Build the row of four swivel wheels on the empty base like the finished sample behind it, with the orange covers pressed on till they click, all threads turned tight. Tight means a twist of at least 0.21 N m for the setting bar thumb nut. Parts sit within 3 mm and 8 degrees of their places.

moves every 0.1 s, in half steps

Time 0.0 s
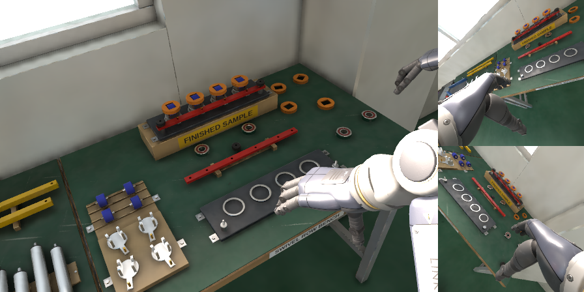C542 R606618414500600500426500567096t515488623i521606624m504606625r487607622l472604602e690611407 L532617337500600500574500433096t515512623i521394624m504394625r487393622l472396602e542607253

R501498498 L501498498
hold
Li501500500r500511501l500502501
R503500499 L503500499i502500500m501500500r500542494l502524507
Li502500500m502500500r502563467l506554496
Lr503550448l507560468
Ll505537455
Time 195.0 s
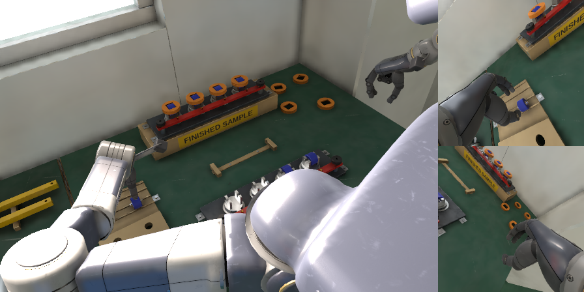C542 R605649461500600499430500571034t515522625i524571626m506571625r490540566l479539559e674620388 L429666404500600500549500413043t515482624i524424625m506424625r490460566l479461560e442593304

L500520500
L500540500
L500552500
L501552498
L501540496
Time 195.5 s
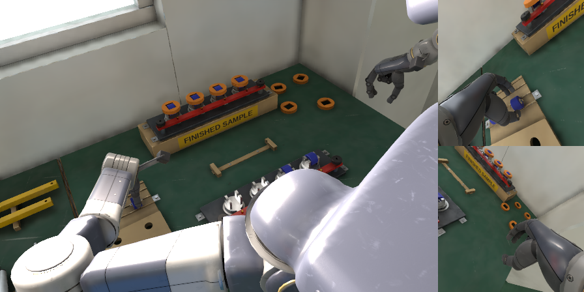C542 R605649461500600499430500571034t515522625i524571626m506571625r490540566l479539559e674620388 L428677404500600500549500413043t515482624i524424625m506424625r490460566l479461560e441600306

L501524498
L501510498
hold
hold
L501500498t500492500i500508500m500509500
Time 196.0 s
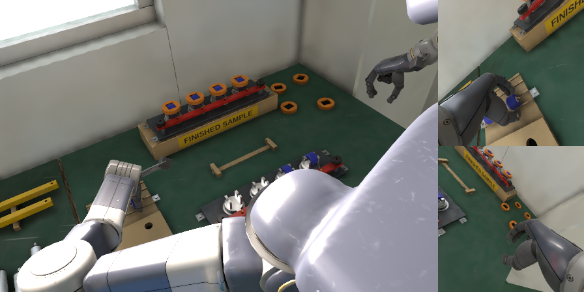C542 R605649461500600499430500571034t515522625i524571626m506571625r490540566l479539559e674620388 L428680404500600500548500413043t515482624i524424625m506424625r490460566l479461560e442602306

Lt500489500i500512500m500512500
Lt500498500i500501500m500501500
Lt500492498i500502499m500502498r500500498l500500498
Lt501482495i499506498m499506496r500500497l501500497
L501498498t502478494i499510498m499510497
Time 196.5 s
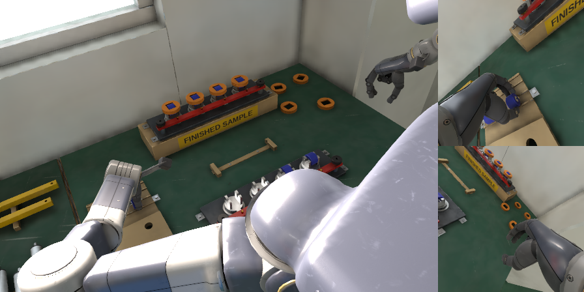C542 R605649461500600499430500571034t515522625i524571626m506571625r490540566l479539559e674620388 L428680404500600500549500413029t515474624i524430625m506430624r490460564l479461558e442602306

L501496498t502481495i499510498m500510497r500500497l501499497
L501488498t502480494i499511497m500511497r500500497e499484504
L501470498l500500498
L509448499r500500497l500500498
L539432500l500500498
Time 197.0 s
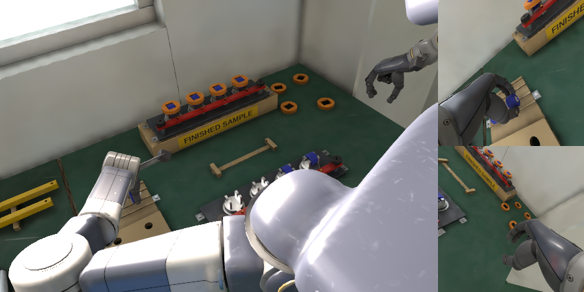C542 R605649461500600499430500571034t515522625i524571626m506571625r490540566l479539559e674620388 L430672404500600500549500413029t515474624i524431625m506431625r491460560l479460554e441598305

L573428500
L604452501i499510498r499499498l500499498e501468515
L623480502e498484527
L630492503e499504542
L630494503r500499499l500499499e500510556
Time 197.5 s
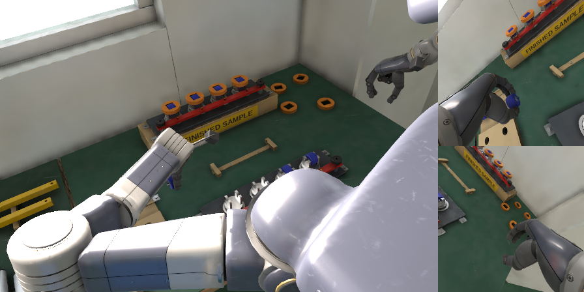C542 R605649461500600499430500571034t515522625i524571626m506571625r490540566l479539559e674620388 L461663405500600500549500413029t515474624i524431625m506431625r490459557l478459552e441592310

L630496503e504512572
L630496501e508512585
L630494501t501480494r500499499e518514599
L628494502e529516610
L624496500e539518611
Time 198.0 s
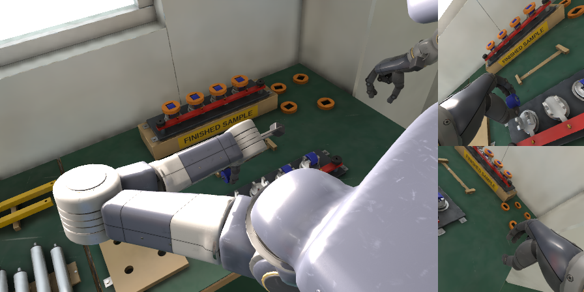C542 R605649461500600499430500571034t515522625i524571626m506571625r490540566l479539559e674620388 L496662406500600500549500413029t515474624i524431625m506431625r490458556l478458551e445596334

L615496501e548514608
L588502499
L558508499
L529512498
L508512497
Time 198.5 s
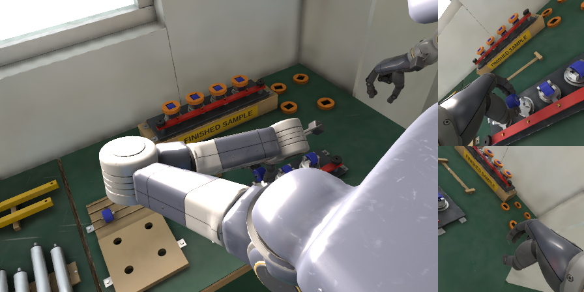C542 R605649461500600499430500571034t515522625i524571626m506571625r490540566l479539559e674620388 L514664407500600500549500413029t515474624i524431625m506431625r490458556l478458551e455600354

L499508497
L497504497
L499502497
hold
hold
hold
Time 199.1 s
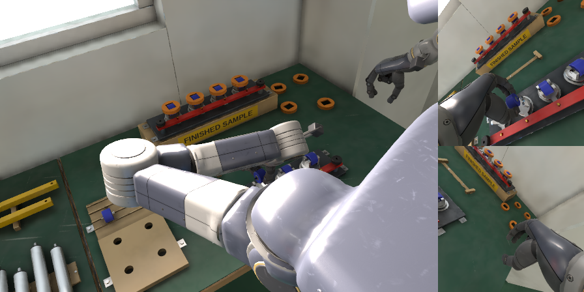C542 R605649461500600499430500571034t515522625i524571626m506571625r490540566l479539559e674620388 L514665407500600500549500413029t515474624i524431625m506431625r490458556l478458551e455601354

hold
hold
L497498497
hold
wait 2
L501510496
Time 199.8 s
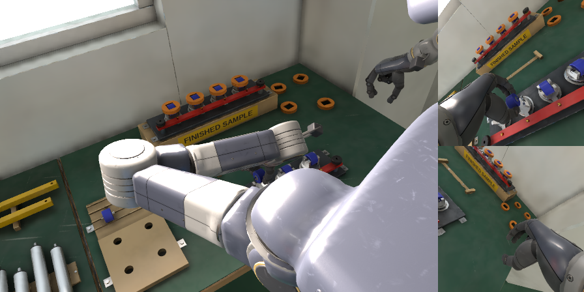C542 R605649461500600499430500571034t515522625i524571626m506571625r490540566l479539559e674620388 L513665407500600500549500413029t515474624i524431625m506431625r490458556l478458551e454601353

L504518495499502502500
L501518496
L499516497
L499516497
L499518497e501502503
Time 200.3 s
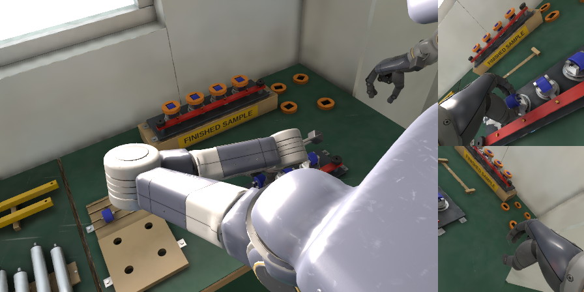C542 R605649461500600499430500571034t515522625i524571626m506571625r490540566l479539559e674620388 L514670406499600500548500412029t515474624i524431625m506431625r490458556l478458551e455604354

L500516496e500506500
L499512497e500504500
L499508497e500504500
hold
L501500498
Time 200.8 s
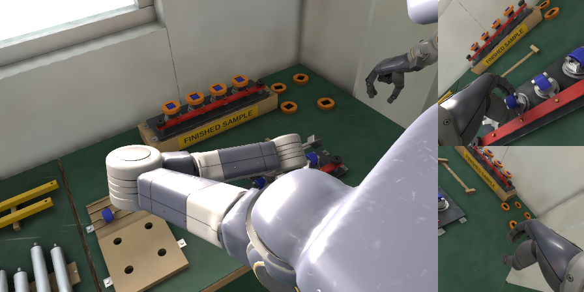C542 R605649461500600499430500571034t515522625i524571626m506571625r490540566l479539559e674620388 L514673406499600500548500412029t515474624i524431625m506431625r490458556l478458551e455605354

hold
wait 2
Lt501490498i499506499m500505499
Lt501500500i500501500m500501500
Lt500501500i500499500m500499500
L499494497t500502500i500497500m500497500
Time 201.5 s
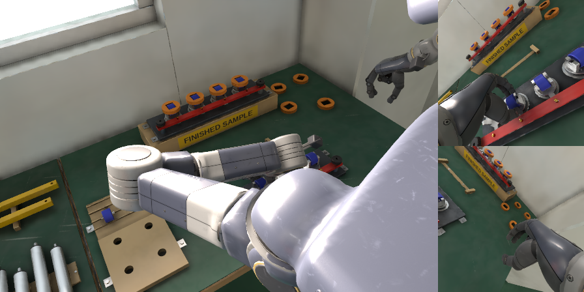C542 R605649461500600499430500571034t515522625i524571626m506571625r490540566l479539559e674620388 L514673406499600500548500412032t516476624i524430625m506430625r490458556l478458551e456605354

L499472497t500503500i500496500m500496500
L491450496t500499500i500500499m500500499
L454446491t500505500i500497500m500497500r500500503l500500502e465462452
L413454486i500497500m500497500r500501504l500501503e447456414
L384476484r500503504l501503504e446466385
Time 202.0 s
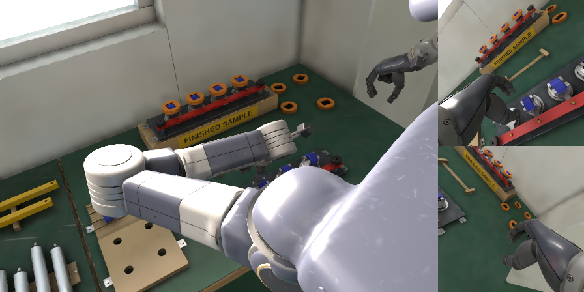C542 R606649461499600499430500571034t515522625i524571626m506571625r490540566l479539559e674620388 L504662405499600500548500412040t515481624i524425625m506425625r490458559l478459553e449597344

L372496483501500498500m500498500r500501505l501502505e453476371
L369502484i500499500r500501504l500500503e467478374
L369502484r500499503l500500503e480482383
L370504482r500500502e492482398
L370506482r500500502e500482416
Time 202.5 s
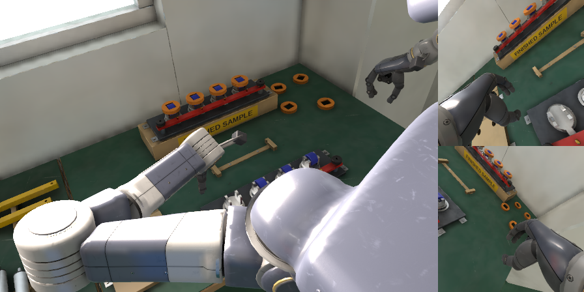C542 R605649461500600499430500571034t515522625i524571626m506571625r490540566l479539559e674620388 L469663401500600500548500412044t515482624i524424625m506424625r490459564l478461558e441591312

L369504484l500500501
L367502483
L368502482e506492462
L372504483e504498478
L375502484e502510484
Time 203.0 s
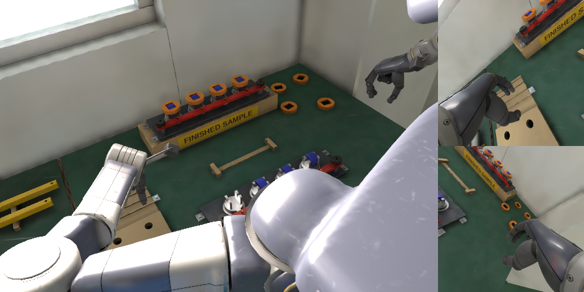C542 R605649461500600499430500571034t515522625i524571626m506571625r490540566l479539559e674620388 L432664397500600500548500412044t515482624i524424625m506424625r490460566l478461559e443589298

L384502485e500518496
L411508487
L442512490500500500500
L472510496
L494504498
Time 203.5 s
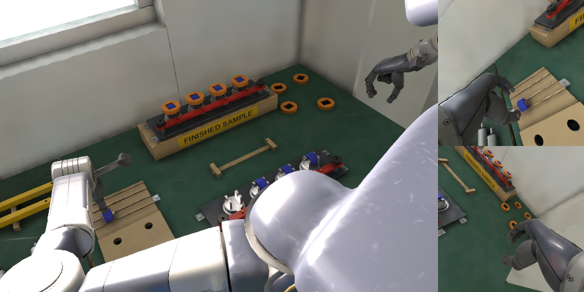C542 R605649461500600499430500571034t515522625i524571626m506571625r490540566l479539559e674620388 L411666394501600500548499412044t515482624i524424625m506424625r490460566l478461559e442595297

L501500498
hold
hold
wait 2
L503498499
L504498500
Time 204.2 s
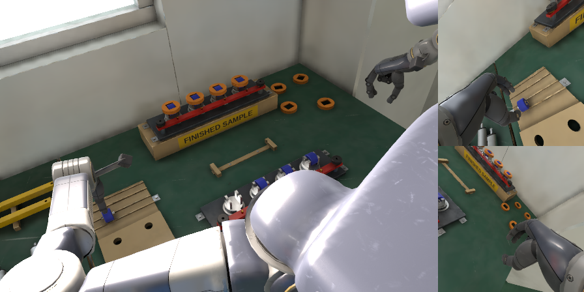C542 R605649461500600499430500571034t515522625i524571626m506571625r490540566l479539559e674620388 L411666394500600500548500412044t515482624i524424625m506424625r490460566l478461559e442595297

hold
hold
hold
L500518500
L500540500502498501500
L501552498e499526508
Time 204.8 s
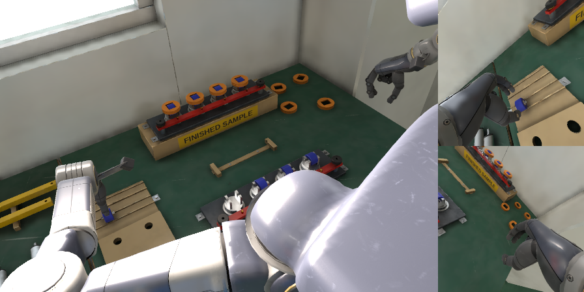C542 R605649461500600499430500571034t515522625i524571626m506571625r490540566l479539559e674620388 L411671394500600500549500413044t515482624i524424625m506424625r490460566l478461559e442597298

L501550498e499524515
L501538498e498520510
L501526498499500502500
L501512498
hold
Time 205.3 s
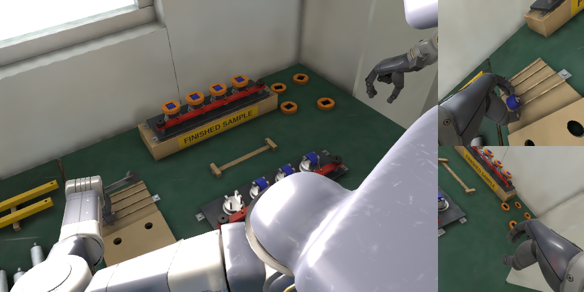C542 R605649461500600500430500571034t515522625i524571626m506571625r490540566l479539559e674620389 L411680394499600500549500413044t515482624i524424625m506424625r490460566l478461559e442602300

hold
hold
Lt500496500i500504500m500504500
Lt500488500i500512500m500512500
Lt500498500i500503500m500503500
Lt500494499i499503499m500503499r500500499
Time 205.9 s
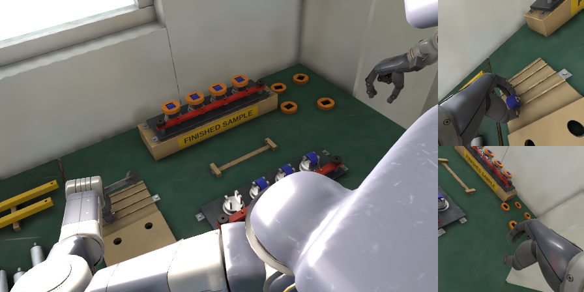C542 R605649461500600499430500571034t515522625i524571626m506571625r490540566l479539559e674620389 L411680394499600500549500413032t515477625i524430626m507430626r490460566l478461559e442602300

Lt501486497i499505499m499504498r500500497l501499498
Lt502478494i499510498m499510497
L501496498r500500497l501499497
L501490498t502479494i499511497m500511497r500500497
L503470499t501479494i499512497l500500498
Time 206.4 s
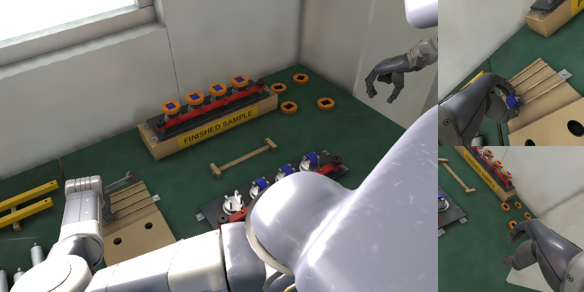C542 R605649461500600499430500571034t515522625i524571626m506571625r490540566l479539559e674620389 L411679394499600500549500413029t516474624i524431625m506431625r490460562l479460556e442601300

L510448497r500500497l500500498
L539432498l500500498e502450488
L571428499r500499497l500499498e504440489
L601452500e505448491
L621480502l500499498e503470503
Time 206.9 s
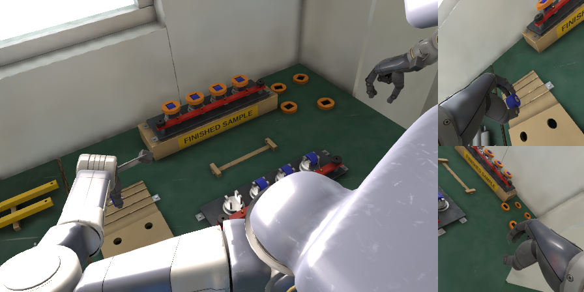C542 R605649461500600499430500571034t515522625i524571626m506571625r490540566l479539559e674620389 L425664394499600500549501413029t515475624i524431625m506431625r490459558l478459553e443589296

L628492502r499499498l500499498e500484511
L628494502e497498520
L630496501e494508532
L630496501e492514544
L628494502e492514561
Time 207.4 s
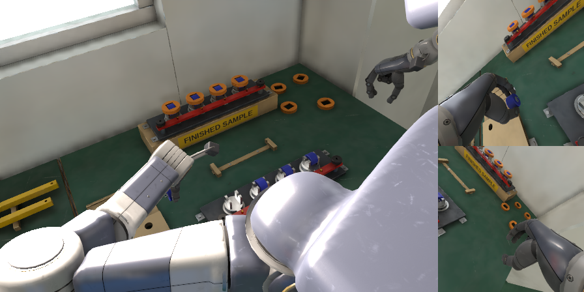C542 R605649461500600499430500571034t515522625i524571626m506571625r490540566l479539559e674620389 L460663395499600500549501413029t515475624i524431625m506431625r490458556l478458551e442589303

L628494502e495520580
L624496500e502520595
L613496501e506518596
L587500501e509516583
L558508499e512518563
